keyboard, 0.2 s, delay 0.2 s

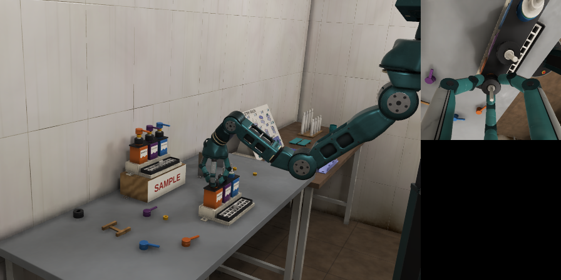R 47 566 1444, 1 100 0, 80 0 -60, 31, tips 0 -23 151, 21 12 151, -21 12 152. Base. Camera 702, 2 28 96, 100 -6 0

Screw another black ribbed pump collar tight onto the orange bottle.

> d1 s1 e23 x15
